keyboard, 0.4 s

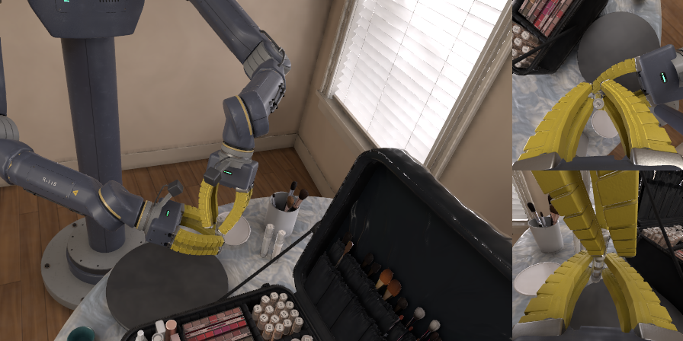R 26 654 604, 97 24 -3, -3 0 -100, 15. L 15 600 589, -11 93 -34, -95 1 32, 12. Camera 1505, 10 60 80, 99 -16 0

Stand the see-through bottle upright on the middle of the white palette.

R> x15 L> r9 x12
